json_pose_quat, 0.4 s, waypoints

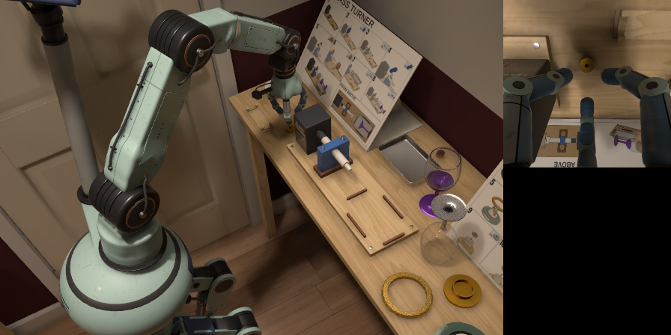R 466 190 73, 0 0 -100, 48 88 0, 38, tips 0 -27 146, 23 14 146, -23 14 147. Base. Camera 30 -799 1101, 19 63 -75, 90 -42 -13
{"arm": {"position": [0.466, 0.190, 0.073], "rotation": [0.000, 0.247, 0.969, -0.002], "gripper": 0.038, "thumb": [0.000, -0.027, 0.146], "index": [0.023, 0.014, 0.146], "middle": [-0.023, 0.014, 0.147]}, "base": [0.000, 0.000, 0.000]}

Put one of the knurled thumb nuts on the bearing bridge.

{"arm": {"position": [0.466, 0.189, 0.018], "rotation": [-0.005, 0.247, 0.969, 0.001], "gripper": 0.039, "thumb": [0.000, -0.028, 0.146], "middle": [-0.024, 0.014, 0.147]}}
